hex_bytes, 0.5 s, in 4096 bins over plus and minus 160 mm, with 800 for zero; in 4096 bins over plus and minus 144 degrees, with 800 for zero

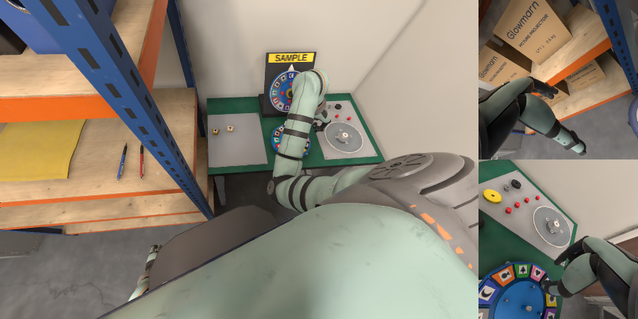R 279 503 381, -10 99 0, 99 10 -13, 20, tips 13 17 104, 13 62 105, 6 37 62. L -280 822 -45, 0 100 0, 42 0 -91, 81, tips 13 10 103, 18 -89 104, 3 -90 105. Base. Camera 903, 4 89 45, 100 -4 0

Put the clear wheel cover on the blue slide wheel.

7F57F477B7C0815855C0F800800800800800800800800800800800800800800800000800800800800800800800800800800800800
